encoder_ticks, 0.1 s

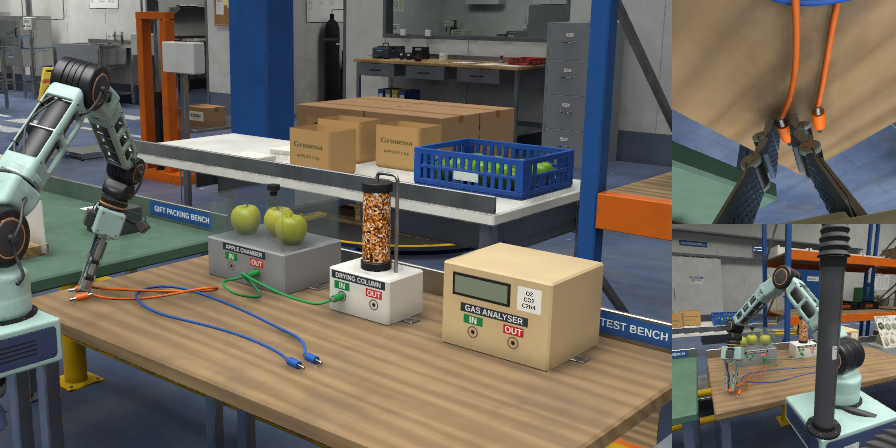R joints -15 42 19 93 7 58 -125, 412 303 32, -33 17 -93, -48 -88 1, 14. Torso joints 287. Base. Camera -739 -1525 651, 72 66 -22, 67 -74 0
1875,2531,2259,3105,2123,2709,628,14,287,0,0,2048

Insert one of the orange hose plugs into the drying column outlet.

1891,2485,2265,3108,2146,2742,661,0,287,0,0,2048
